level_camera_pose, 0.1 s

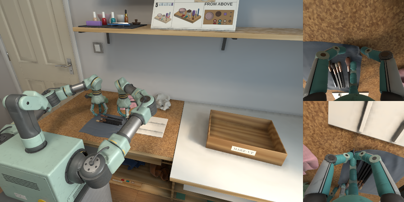R -175 638 963, 1 100 5, -49 5 -87, 0, tips 0 -8 144, 5 5 142, -4 1 141. L -365 645 1016, 0 100 0, -23 0 97, 44, tips 0 30 147, 26 -15 147, -26 -15 146. Base. Camera 666, 0 47 88, 100 -1 0
R456660491501600505451505413000t500500500i500500500m500500500 L409661504500600500477500597044t500500500i500500500m500500500 B500500500

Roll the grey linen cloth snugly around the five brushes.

R456660491501600505451505413018t500520487i477486481m520490484 L409662504500600500477500597044t500499500
